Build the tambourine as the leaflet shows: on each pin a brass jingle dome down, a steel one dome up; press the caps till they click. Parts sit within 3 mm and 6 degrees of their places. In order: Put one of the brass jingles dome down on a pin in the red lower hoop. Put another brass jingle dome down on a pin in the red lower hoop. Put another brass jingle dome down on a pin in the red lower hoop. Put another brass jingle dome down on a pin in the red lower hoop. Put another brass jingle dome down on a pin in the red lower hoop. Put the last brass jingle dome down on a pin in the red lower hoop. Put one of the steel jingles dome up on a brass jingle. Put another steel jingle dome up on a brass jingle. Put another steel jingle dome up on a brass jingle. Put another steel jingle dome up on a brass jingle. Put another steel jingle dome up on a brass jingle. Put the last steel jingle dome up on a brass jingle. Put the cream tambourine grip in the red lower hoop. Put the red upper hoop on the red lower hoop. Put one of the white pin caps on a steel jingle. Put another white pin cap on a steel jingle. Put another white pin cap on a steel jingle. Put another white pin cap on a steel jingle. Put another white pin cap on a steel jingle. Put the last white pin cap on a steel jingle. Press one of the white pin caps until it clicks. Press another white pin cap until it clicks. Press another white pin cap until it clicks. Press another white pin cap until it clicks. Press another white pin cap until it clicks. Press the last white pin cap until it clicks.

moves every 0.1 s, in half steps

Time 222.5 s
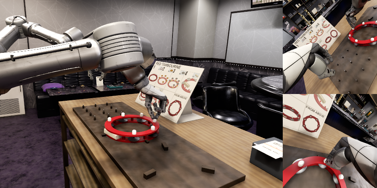C514 R516575461500600500599500512000t517542634i518556634m507547575r490544566e486503373 L442546520500600500401500488027t515471634i525428635m506428635r489456571e331484544

R489490498t500504499
R490494497t500505499
R495500496t500504499
R498506497t500504499
Ri501495498
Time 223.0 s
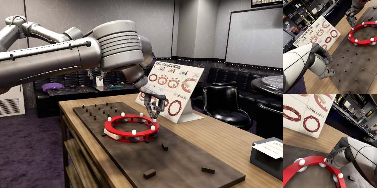C514 R515574461500600500599500512000t518544634i518557635m507547574r490545566e486502372 L441545520500600500401500488027t515471634i525428635m506428635r489456571e331484544

Rt500503499
R499498498500500500500t500503499
hold
Rt500503499
Rt500503499
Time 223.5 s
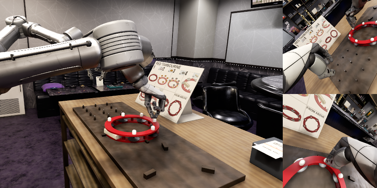C514 R515574461500600500599500512000t517544634i518557635m507547574r490545566e486502373 L441545520500600500401500488027t515471634i525428635m506428635r489456571e331484544

Rt500503499
Rt499501499i500498499m500500499r500500499
hold
R496498495i500498500
Rt500501500
R498502497t500504499i501494498r500500501
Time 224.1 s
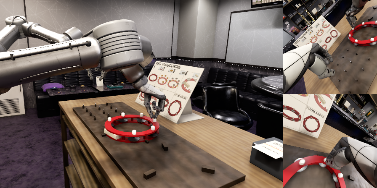C514 R515574461500600500599500512000t517543633i518557635m507547573r490545565e486502372 L441545520500600500401500488027t515471634i525428635m506428635r489456571e331484544

R499506498t500504499
R498512497t500504499
R498516497t499500500i500498499
R498520497
R496524498
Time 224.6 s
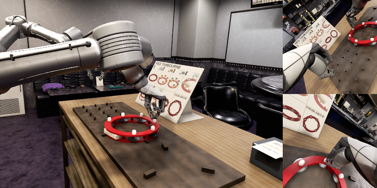C514 R516575461501600501599499511000t517543634i518557635m507547573r490545566e486503373 L441545520500600500401500488027t515471634i525428635m506428635r489456571e331484544

R495528496t500502499i501496499
R495530496t500504499i501495499
Rt500504499
Rt499501500i500498500r500500499
Rt500502499i501497499
Rt500504499i501495499
R495520496t500504498i501495498r500500501
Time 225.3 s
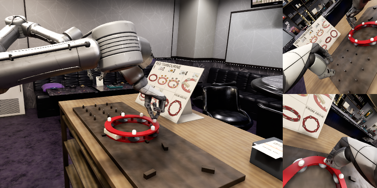C514 R516575461502600501599498511000t517543633i518556635m507547573r490545565e486503373 L441545520500600500401500488027t515471634i525428635m506428635r489456571e332484544

R493506497t500504499
R493492500t500504499
R488476504t500503499
R486474505t500503499r500500499
R491484501t500504498
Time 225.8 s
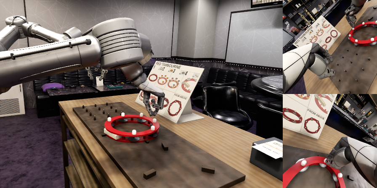C514 R514572462500600500599500512000t517543633i518556634m507547573r490545565e485501373 L441545520500600500401500488027t515471634i525428635m506428635r489456571e331484544

Rt500506498i501494498m500501499
Rt500507498i501492498r500500499
R499498498t500501500i500499500m500501497r500501498 L500498497
R489494508t500501500m500500499r500500499
R476488522i500498499m500499500
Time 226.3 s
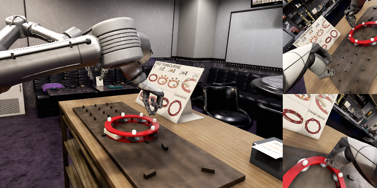C514 R513571463500600500599500512000t517543634i518557635m507548571r490545564e485501374 L442545520500600500401500488027t515471634i525428635m506428635r489456571e331484544

R459490542m500499502r500499501
R446496556
R448504555r500500501
R459508542
R476514522
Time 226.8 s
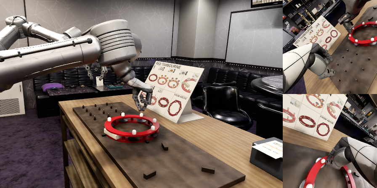C514 R501572476500600500599500512000t517543634i518556635m507547573r490545565e481501387 L441545520500600500401500488027t515471634i525428635m506428635r489456571e331484544

R490520507
R499518498m500500501
R499512498
R498510497
R498514497
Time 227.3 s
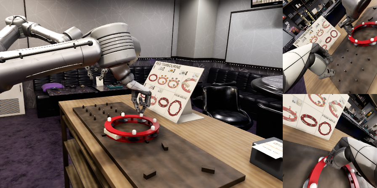C514 R501575477501600500599499512000t517543634i518556635m507547574r490545565e481502388 L441545520500600500401500488027t515471634i525428635m506428635r489456571e331484544

R498520497
R498524497
R498530497t500503499
R498532497t500503499i500499500
R495534496
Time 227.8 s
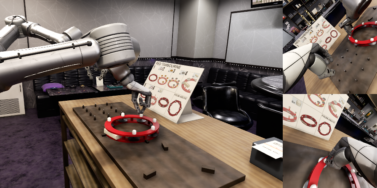C514 R501575477502600501599498511000t517541634i518554634m507547574r490545565e481503389 L441545520500600500401500488027t515471634i525428635m506428635r489456571e332484544

Rt500504499
Rt501503499
Ri500501501
hold
hold
hold
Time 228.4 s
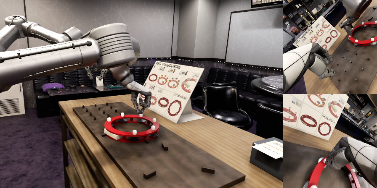C514 R501575477502600502599498511000t517540634i519552634m507547574r490545565e481503389 L441545520500600500401500488027t515471634i525428635m506428635r489456571e332484544

hold
Rt501504499i500503501
hold
Rt501504499
Rt501503499i500504501
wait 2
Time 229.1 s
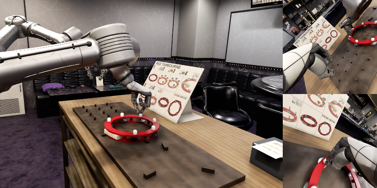C514 R501575477502600501599498511000t517540634i519552633m507547574r490545565e481503389 L441545520500600500401500488027t515471634i525428635m506428635r489456571e332484544

hold
R496518495
R495504496
R492488496
R486474495
R465472493t501504498i500499499r500500501
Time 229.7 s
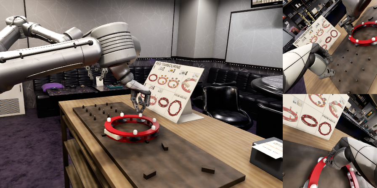C514 R500573477500600500599500512000t517541634i519556635m507547574r490545565e481501388 L442546520500600500401500488027t515471634i525428635m506428635r489456571e331484544

R441478493t502509497i501492497m500500499r499500500
R421490493t502511496i501489496m500500497r500501498
R418498492t501507498i501494498
R431506493t500499500i500501500m500500497r500501497
R449510495m500501499r500500499
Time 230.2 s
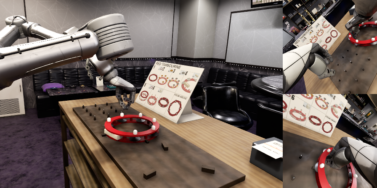C514 R482571475501600500599499512000t517543633i519555634m507547571r489546563e479497391 L441545520500600500401500488027t515471634i525428635m506428635r489456571e331484544

R473516497m500501501r500500501
R490518497t500503499i500498499m500500502r500499502
R498518497t502508497i501492497
R500514497t502511496i502490496m500500499r500500499
R499510498t501507498i501494498m500500497r500501497
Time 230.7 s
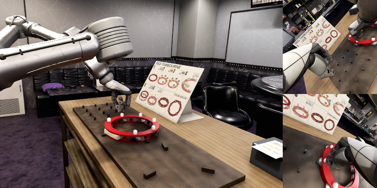C514 R479575475501600500599499512000t518543632i519555634m507548572r489545564e478499392 L442545520500600500401500488027t515471634i525428635m506428635r489456571e331484544

R498512497t500499501i500501501
R498518497i499502501m500500499r500500499
R499524498m500500502r500499502
R499528498t500501499m500500503r500499503
R498532497m500500503
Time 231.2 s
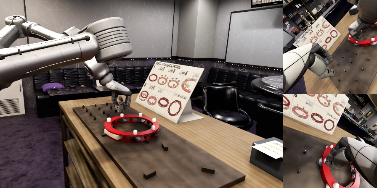C514 R479575475501600501599499511000t517540634i519554634m507548571r489545563e479499392 L441545520500600500401500488027t515471634i525428635m506428635r489456571e332484544

Rr500500502
R496532498m500500501
hold
Rm500500501
hold
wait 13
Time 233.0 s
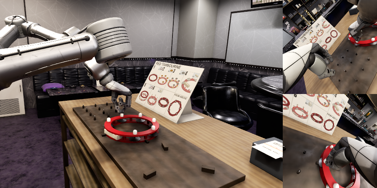C514 R480575475502600501599498511000t517540633i519552633m507548574r489545565e479499392 L441545520500600500401500488027t515471634i525428635m506428635r489456571e332484544

R496518498
R495504496
R494490495
R489476488
R478470469t501504499i500499500
